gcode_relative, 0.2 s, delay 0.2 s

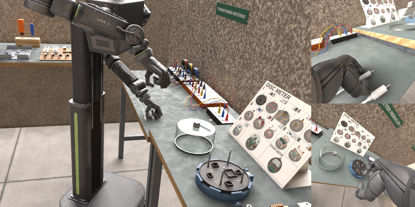R 395 -343 352, 1 0 -100, 98 17 1, 12, tips 14 22 91, 14 57 92, 5 37 62, -8 34 55, -18 33 50. L 245 83 -1, 21 -49 -85, -92 -39 0, 11, tips 14 -23 91, 14 -56 92, 5 -37 62, -8 -34 56, -18 -33 50. Base. Camera 717 -1281 731, -30 87 -40, 93 36 8

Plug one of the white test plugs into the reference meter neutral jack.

T1 G91 G1 X0.0 Y0.0 Z0.0 A0.0 B0.0 C0.0 S11.8
T2 G91 G1 X0.0 Y0.0 Z0.0 A0.0 B0.0 C0.0 S4.1
T2 M100 (thumb) 1.0 -3.5 0.0
T2 M100 (index) 1.1 3.6 0.0
